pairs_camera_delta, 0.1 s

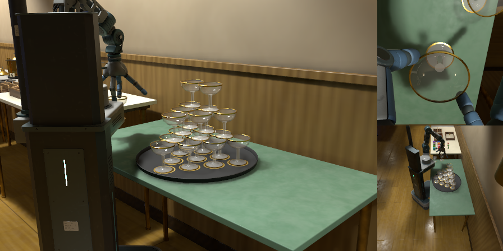R -320 -129 1771, 1 96 27, 4 -27 96, 82, tips 0 -51 158, 126 0 136, 0 49 158, -126 0 136. Base. Camera 1227, -2 -97 -26

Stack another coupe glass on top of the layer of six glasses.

position x=+33 y=-20 z=-42 rotation rx=-0.4 ry=-4.2 rz=-1.4 grip=-15 thumb thumb_x=+0 thumb_y=+5 thumb_z=+0 middle middle_x=+0 middle_y=-8 middle_z=-1 | base forward=+0 left=+0 turn_left=+0.0
